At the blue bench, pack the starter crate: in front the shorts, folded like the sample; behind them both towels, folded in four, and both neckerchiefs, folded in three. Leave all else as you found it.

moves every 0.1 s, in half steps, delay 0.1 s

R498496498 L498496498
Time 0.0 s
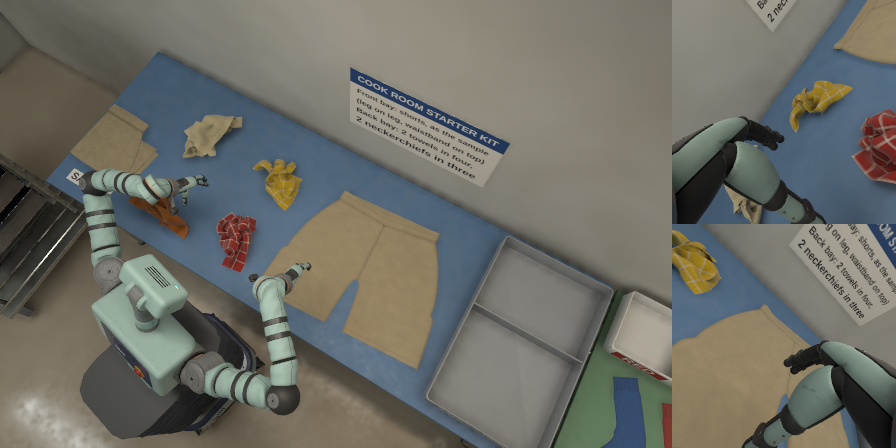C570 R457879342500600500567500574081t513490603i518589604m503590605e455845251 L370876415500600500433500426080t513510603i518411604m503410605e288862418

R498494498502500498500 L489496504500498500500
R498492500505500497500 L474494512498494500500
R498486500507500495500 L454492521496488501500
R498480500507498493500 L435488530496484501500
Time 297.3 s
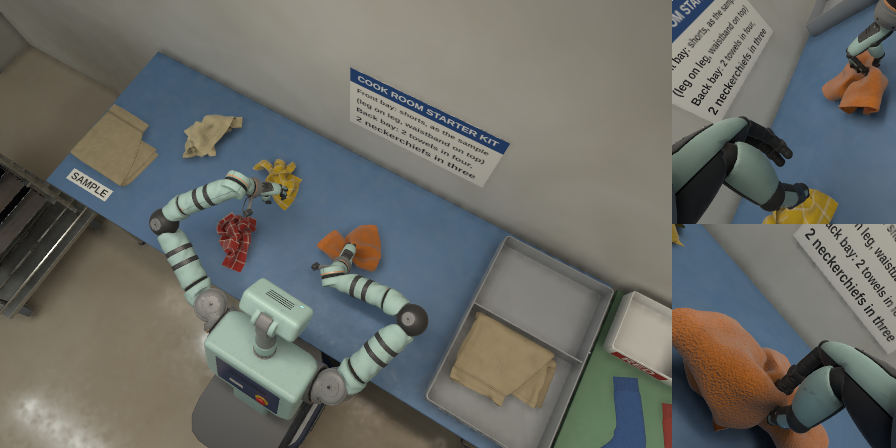C570 R500913371510598517548480585005t505521604i518535603m507541607e545852304 L440872408500600500408500460031t513483604i517439605m503439605e353858382

R492510485
hold
hold
hold
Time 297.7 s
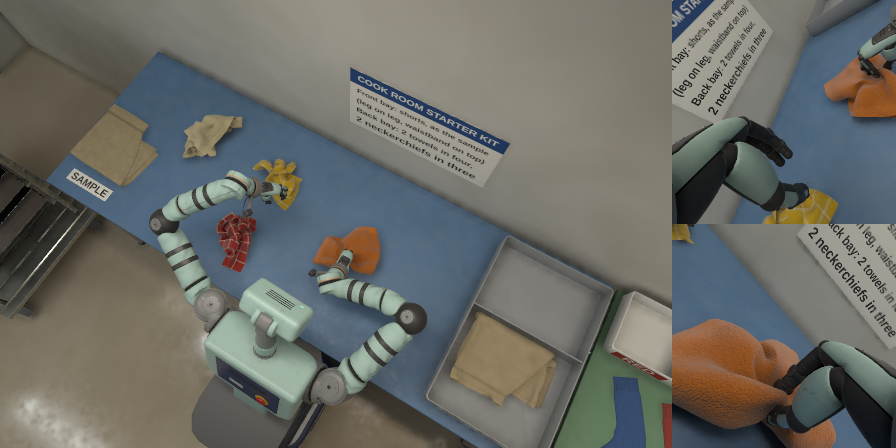C570 R499916368510598518548479585005t505521604i518535603m507541607e544853305 L440872408500600500408500460031t513483604i517439605m503439605e353858382

hold
hold
R502498498
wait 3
Rt509517496i499496498m497493496 L503498496500498500500
R501500496t508504499i501513503m497506499 L505498493
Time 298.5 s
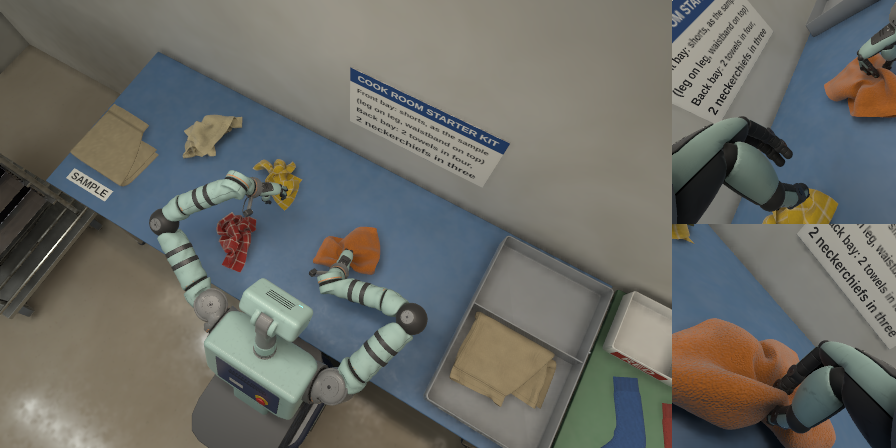C570 R499916368510598518548479585005t505521604i518535603m507541607e545853305 L439872408500600500408500460031t513483604i517439605m503439605e353858382

R501502496t508490500i502532504m499526500 L506500489500498500500
R499504496500500498500t508484501i500535503m500530499 L508500489
R499504496t505482500i499531498m500528498 L508500489500498500500
R499502496500500500500t501490500i497522494m499514498 L508502489500496500500
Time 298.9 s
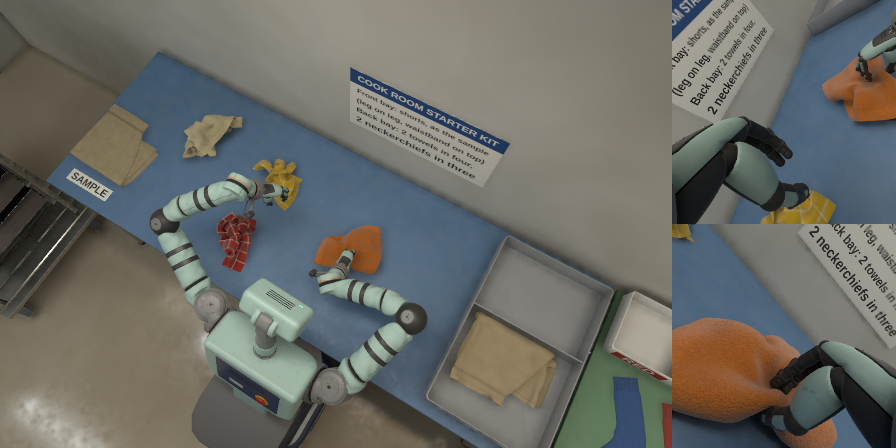C570 R499917368511598518548479585033t512514605i519559608m504561607e544853305 L441873406500600500409500459031t513483604i517439605m503439605e354858382

R499502496i497515494m499504499 L508502487
R499502496t499500500i498510496 L508500487500498500500
R499502496i500499501m500499500 L508500489500498500500
R499502496i502494503 L508502489502498500500
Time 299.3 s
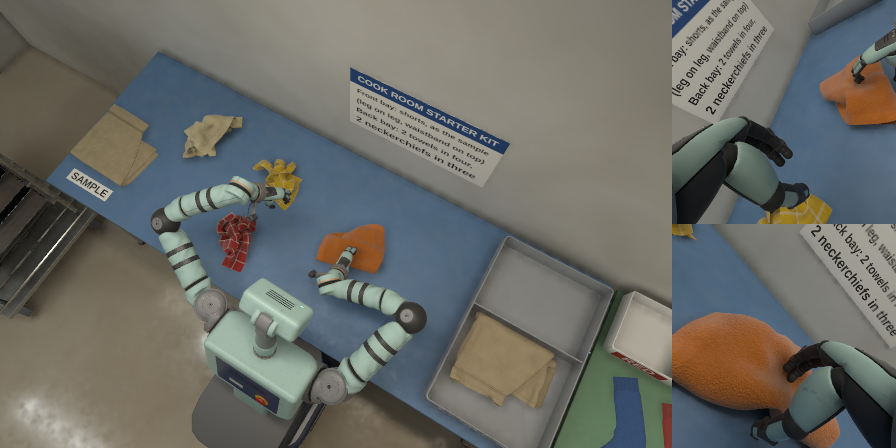C570 R498918367511598518548479585061t513504605i516581602m503574605e544854306 L442874404500600500410500457031t513483604i517439605m503439605e354858382

R501502496i502492503 L506500489500498500500
R501500496i501494502 L505498493500498500500
Ri500495502 L503498494
hold
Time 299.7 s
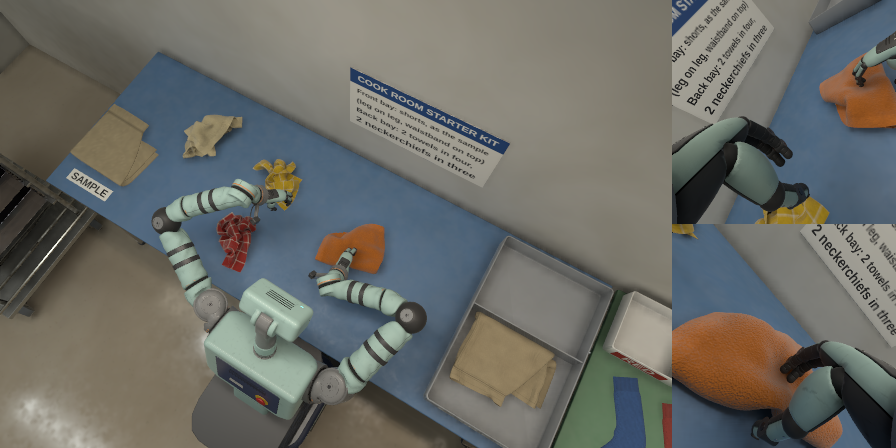C570 R498919367511598518548479585057t512505605i518576605m503574605e544854306 L444874403500600500411500455031t513483604i517439605m503439605e355858383

Ri500497501
hold
hold
R497498493 L505502491500496500500t500503500i500496500m500496500
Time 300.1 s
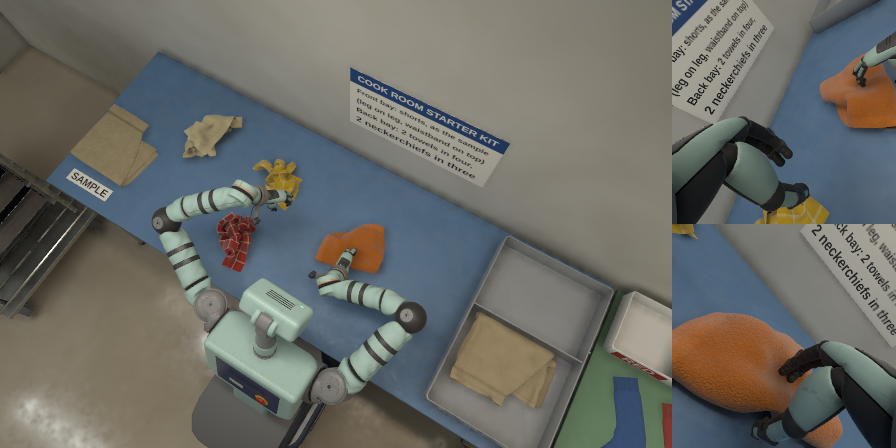C570 R498919367511598518548479585056t512505605i518573606m503574605e544854306 L444874403500600500411500455031t513483604i517439605m503439605e355858383

R494496487498498502500i500498499 L511510483500494500500t500509500i500490500m500491500
R493494481 L518516475500492500500t500512500i500488500m500488500
R493492479498496502500i500499499 L523520469500488500500
R495492481496496501500 L523522467500488500500
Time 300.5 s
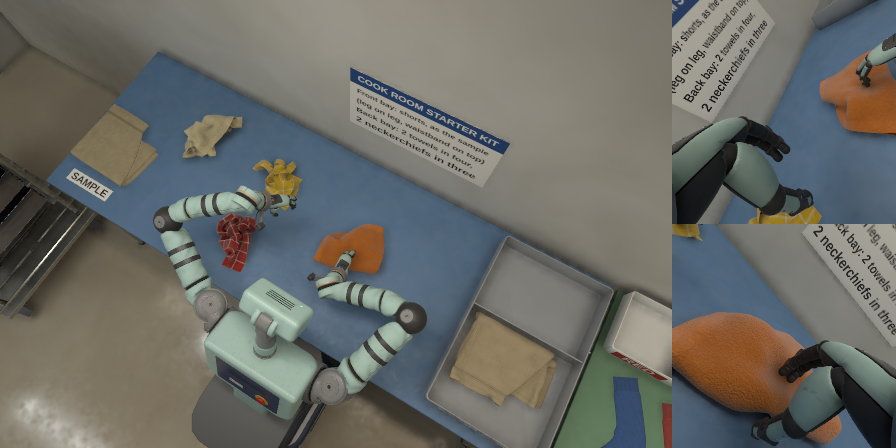C570 R497918364509598517546481587056t512505605i518572605m503574605e545853305 L447878398500600500414500449052t513493604i517428605m503428605e357858384

R501488484496496501500i500501500 L523522467500488500500
R504480488496494501500i500502500 L525522468500488500500
R507472491496494501500 L525522468500488500500
R512464490493494503500 L525522468500488500500
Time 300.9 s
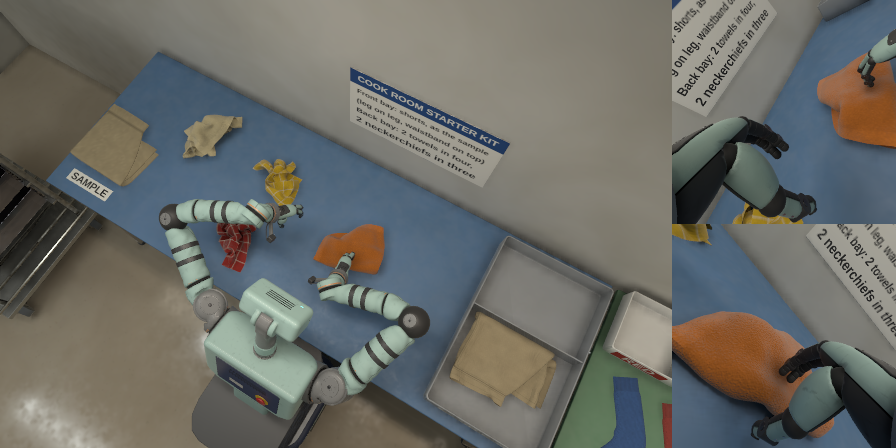C570 R497915362508599514543484589056t512505605i518573605m503574605e546852302 L452884392500600500418500442056t513495604i517427605m503426605e360858385

R514458490493492503500 L526522466500488500500
R514458490493492503500 L526520466500488500500
R516462490495492503500 L525520468500486500500
R518472491496492501500 L525522468500488500500
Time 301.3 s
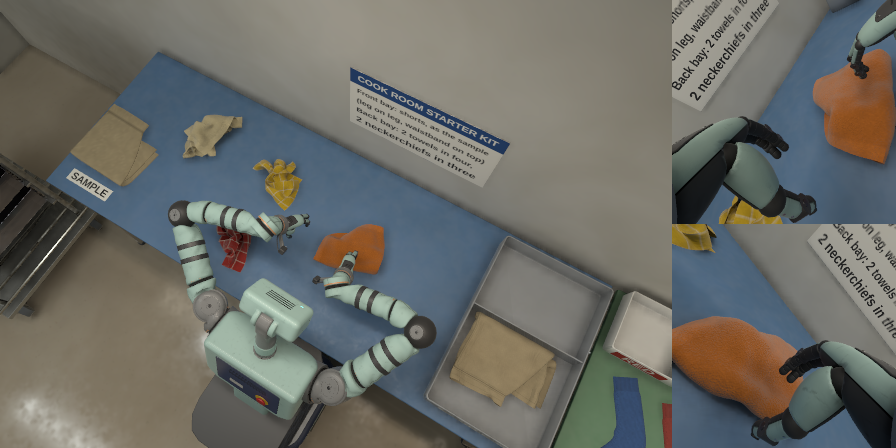C570 R500907360505599510538489592056t512505605i518574605m503574605e549849295 L458889385500600500424500435056t513495604i517427605m503426605e367857388

R518484489494492501500 L525522468500490500500
R522492489493492503500 L523524469500490500500
R526496490495492503500 L523524469500492500500
R530498489496492501500 L523526469500492500500
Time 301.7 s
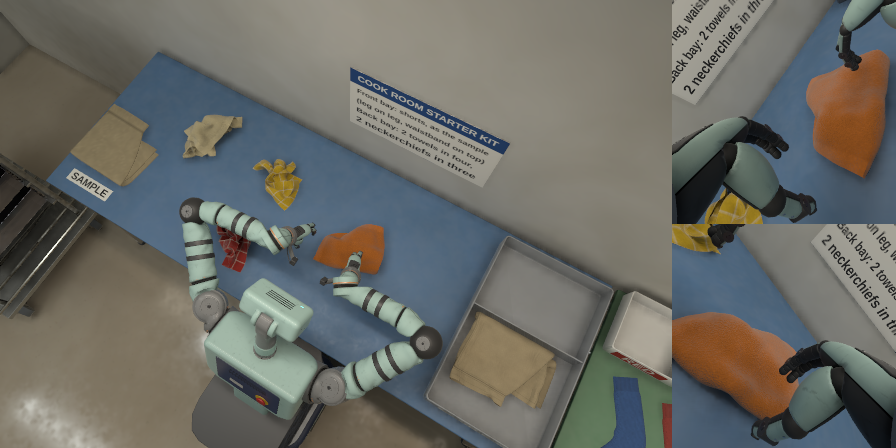C570 R506905358502600505532494595056t512505605i518574605m503574605e554850286 L464896378499600500431500428056t513495604i517427605m503426605e379856390

R534498487496490501500 L523526469500492500500
R536498487495490503500 L523526471500492498500
R538496488495492503500 L521526471500494498500
R532496489496494501500 L516520476500494500500
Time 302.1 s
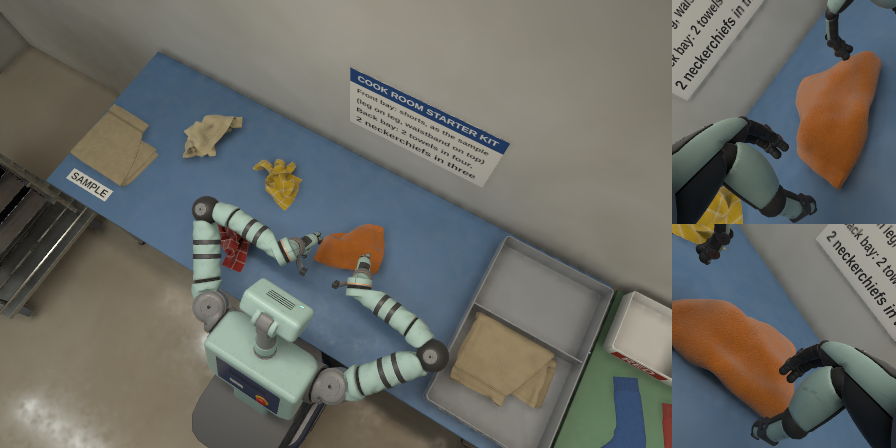C570 R514905355500600502525498597056t512505605i518574605m503574605e559853277 L470902372500600500435500424056t513495604i517427605m503426605e389856391

R521496493496496501500 L511514483
R511498496 L505506491500498500500
R502498498500498500500
hold
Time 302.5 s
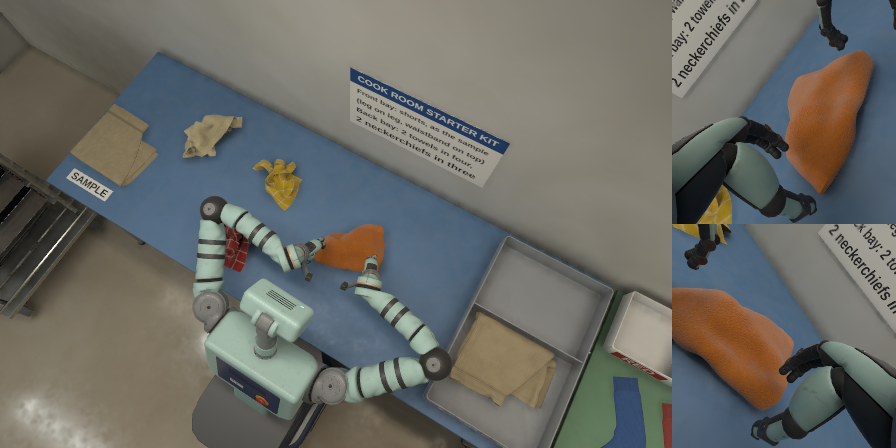C570 R517905354500600500523500597056t512505605i518574605m503574605e559853274 L471905370500600500437500422056t513495604i517427605m503426605e393856391

hold
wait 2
R496496499
Re497494504 L496496499
R496496499
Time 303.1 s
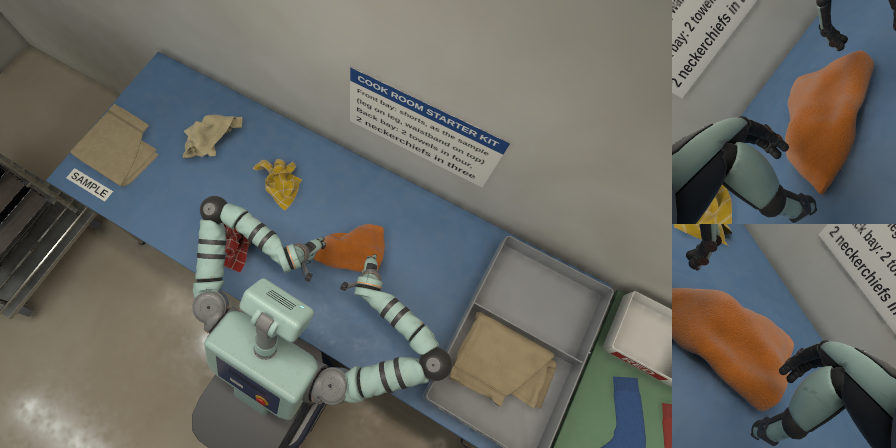C570 R517905354500600500523500597056t512505605i518574605m503574605e560854274 L471904370500600500437500423056t513495604i517427605m503426605e393856391

hold
hold
hold
R499506504504500499500 L505506497502498498500
R498514510509500497500 L511514496507496495500
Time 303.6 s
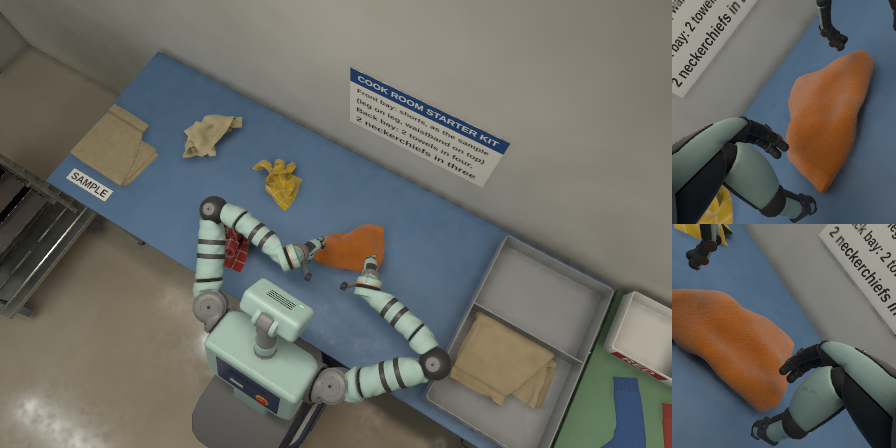C570 R517905355500600501523499597056t512505605i518574605m503574605e559853274 L471905370500600500437500422056t513495604i517427605m503426605e393856391

R498522516510500498500 L517524493511496494500
R499530520515500496500 L520530491513494492500
R499530518517500497500 L518530491514494490500
R498528514517500497500 L513528492514494490500
